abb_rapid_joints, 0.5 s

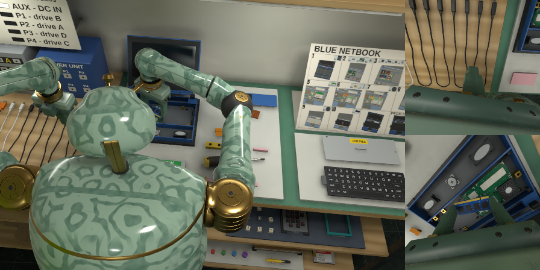R joints 102 8 -79 83 130 -125 -34, 526 11 913, -1 0 -100, 47 88 0, 66. L joints 134 67 -103 132 141 -111 91, 405 269 968, 6 -1 -100, -17 -99 0, 0. Torso joints 206. Base. Camera -261 -186 1842, 60 2 -80, 8 -100 3
T_ROB_R: MoveAbsJ [101.8,7.7,-79.2,82.7,129.9,-124.5,-33.6], vmax, fine, tool0;
T_ROB_R: g_MoveTo 66.3;
T_ROB_L: MoveAbsJ [134.3,66.6,-103.1,131.8,141.4,-111.1,90.5], vmax, fine, tool0;
T_ROB_L: g_MoveTo 0.0;
Set_torso [205.9];
Set_base [0.0,0.0,0.0];

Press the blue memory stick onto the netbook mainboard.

T_ROB_R: MoveAbsJ [95.2,-3.9,-73.0,73.2,122.5,-130.2,-57.9], vmax, fine, tool0;
T_ROB_R: g_MoveTo 56.4;
Set_base [0.0,0.1,0.0];
